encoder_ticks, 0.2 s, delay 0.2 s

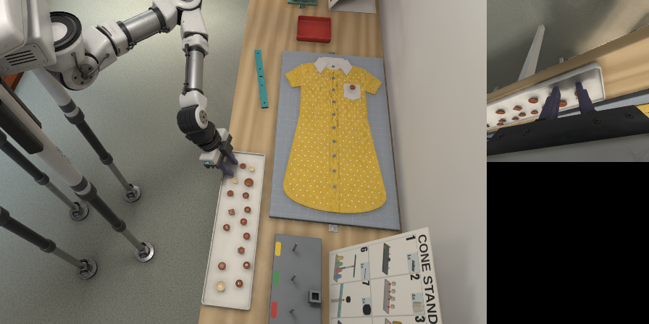R joints -28 89 106 136 -51 -72 -78, 572 -269 22, 36 -28 -89, 61 79 -1, 30. Torso joints 627. Base. Camera 438 -766 984, 16 46 -88, 94 -33 0
1731,3064,3253,3592,1468,1231,1159,30,627,0,0,2048

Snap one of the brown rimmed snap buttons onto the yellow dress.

1731,3086,3219,3560,1429,1241,1179,30,627,0,0,2048
